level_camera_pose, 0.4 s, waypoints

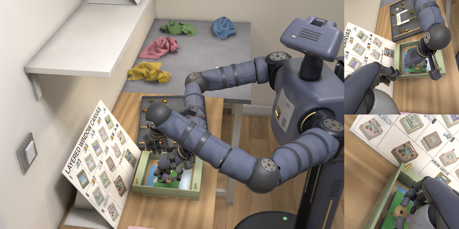R -33 1109 1109, 1 100 1, -99 0 15, 9, tips 18 29 106, 18 63 108, 6 44 67, -10 41 59, -21 41 53. L -29 853 955, 19 97 -18, 31 -23 -92, 96, tips 15 12 123, 21 -106 124, 4 -106 125, -13 -107 122, -28 -104 102. Base. Camera 1165, -1 59 81, 100 2 0
R492777527501600501401500515009t500500500i500500500m500500500r500500500l500500500 L493713489519597482531477408096t500500500i500500500m500500500r500500500l500500500 B500500500

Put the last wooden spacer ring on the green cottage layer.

R492778527501600500401501515005t500502499i501496498r500500501l500500501 L493714489519597482531477408096
